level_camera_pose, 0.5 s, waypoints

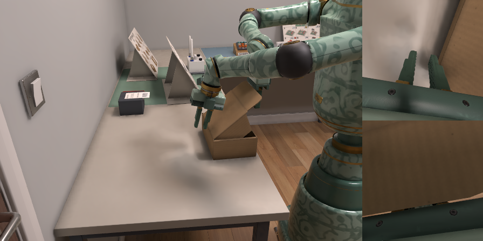R 265 437 1040, 0 100 0, -10 0 100, 22. L 53 472 948, -25 97 -3, 96 25 9, 22. Base. Camera 1370, -2 43 90, 100 4 0
R566609510500600500490500600022 L513618487475597497596525509022 B500500500

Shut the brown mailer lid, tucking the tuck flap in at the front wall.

L511627493475597497596526510022
